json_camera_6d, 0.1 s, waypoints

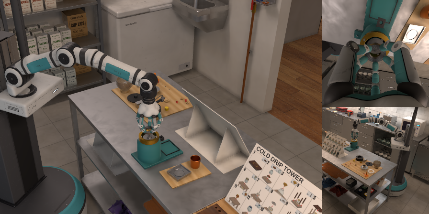R -58 99 2010, -1 84 54, -10 54 -84, 42, tips 0 -28 146, 29 -10 146, 18 24 147, -17 24 146, -28 -9 147. Base. Camera 2146, 1 -84 -54
{"arm": {"position": [-0.058, 0.099, 2.010], "rotation": [0.995, 0.062, -0.076, -0.098, 0.538, -0.837], "gripper": 0.042, "thumb": [0.000, -0.028, 0.146], "index": [0.029, -0.010, 0.146], "middle": [0.018, 0.024, 0.147], "ring": [-0.017, 0.024, 0.146], "little": [-0.028, -0.009, 0.147]}, "base": [0.000, 0.000, 0.000]}

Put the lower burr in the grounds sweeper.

{"arm": {"position": [-0.059, 0.103, 2.013], "rotation": [0.996, 0.055, -0.075, -0.093, 0.536, -0.839], "gripper": 0.028, "thumb": [0.000, -0.016, 0.141], "index": [0.011, -0.003, 0.138], "middle": [0.006, 0.009, 0.138], "ring": [-0.006, 0.009, 0.138], "little": [-0.009, -0.003, 0.138]}, "base": [0.001, 0.000, 0.000]}
